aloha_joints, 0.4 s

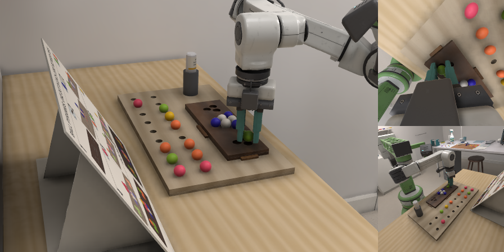R joints 27 106 -77 120 111 -93 23, 727 207 55, 0 0 -100, 96 -29 0, 23. Torso joints 197. Camera 954 1120 532, -10 -89 -44, -99 10 1
[0.475, 1.859, -1.339, 2.103, 1.940, -1.617, 0.393, 0.24, 0.197]

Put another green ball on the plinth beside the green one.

[0.477, 1.839, -1.360, 2.119, 1.913, -1.605, 0.399, 0.37, 0.197]
